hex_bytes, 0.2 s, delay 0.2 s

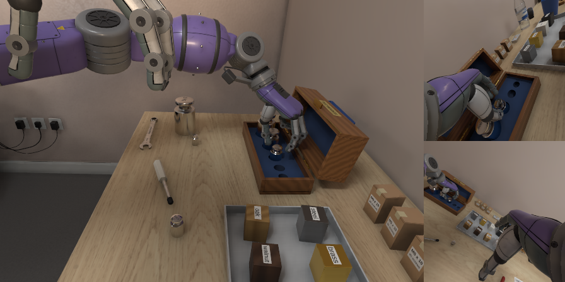R -100 63 227, 0 100 0, 100 0 1, 96, tips 15 -12 123, 21 106 124, 4 106 125, -13 107 122. L 168 315 542, 4 100 -3, -85 5 52, 36, tips 15 -21 124, 23 -72 126, 6 -72 125, -10 -40 66. Camera 380, 2 50 86, 100 -3 0

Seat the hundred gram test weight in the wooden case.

8008008008008008000008008008008008008008008008008008008009AB86779D7FE7F47A9A07800800800800800800800800800800800800
